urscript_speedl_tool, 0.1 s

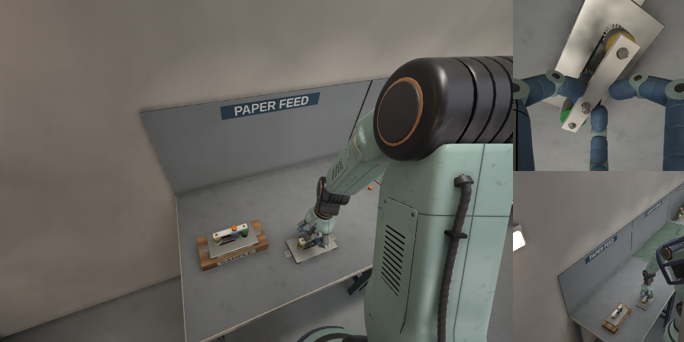R 206 646 362, -1 100 3, -34 -3 94, 25, tips 0 -23 132, 17 10 132, -16 10 131. Base. Camera 1571, 0 67 74, 100 0 0

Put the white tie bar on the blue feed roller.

speedl(in_tool([0.000, 0.000, 0.000, 0.00, 0.00, 0.00]), a=5)
rq_move(184)
set_thumb([0.000, -0.015, 0.000])
set_index([0.021, 0.012, 0.001])
set_middle([-0.023, 0.009, 0.005])
set_base([0.000, 0.000, 0.00])
